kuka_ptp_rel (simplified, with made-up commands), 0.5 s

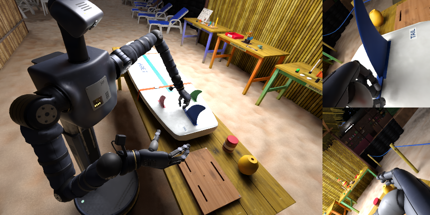R joints 13 13 -2 132 -127 62 -111, 485 -72 454, 15 98 -10, 99 -15 -1, 96, tips 15 -12 123, 21 106 124, 4 106 125, -13 107 122, -28 104 102. L joints -31 106 -25 97 39 7 57, 400 523 141, 0 -2 -100, -98 18 0, 9, tips 14 -22 124, 19 -50 120, 6 -43 69, -10 -41 63, -22 -39 57. Torso joints 784. Base. Camera 554 -428 895, -25 73 -64, 91 40 9

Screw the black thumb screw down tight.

R: PTP_REL {A1 -0.56, A2 0.42, A3 0.74, A4 0.65, A5 0.82, A6 -0.04, A7 -0.09}
L: PTP_REL {A1 3.02, A2 -0.33, A3 -2.30, A4 1.24, A5 -0.05, A6 -0.92, A7 -0.61}
L: GRIP(23.9)
L: SET_thumb({thumb_x 1.0, thumb_y -1.0, thumb_z 0.2})
L: SET_index({index_x -0.1, index_y 3.0, index_z 0.5})
L: SET_middle({middle_x 0.2, middle_y 0.0, middle_z 4.9})
L: SET_ring({ring_x 0.1, ring_y 0.0, ring_z 2.3})
L: SET_little({little_x 0.8, little_y 0.3, little_z 1.3})
